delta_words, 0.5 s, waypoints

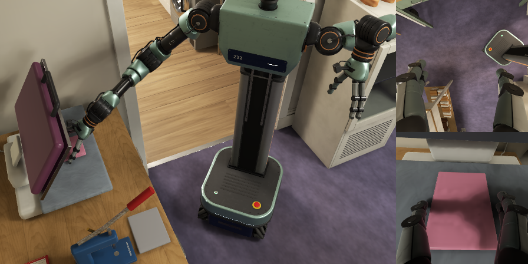R -544 1207 1032, -70 64 -31, -46 -7 89, 126, tips 0 -75 146, 12 74 147, -12 74 147. L 462 814 889, -14 97 -22, -23 18 96, 126, tips 0 75 145, 12 -74 147, -12 -74 147. Camera 1301, 0 73 68, 100 -1 0

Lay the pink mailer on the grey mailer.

R down 4 tipaway 0 close 13t500512500i500488500m500488500 L right 1 away 1 tipaway 0
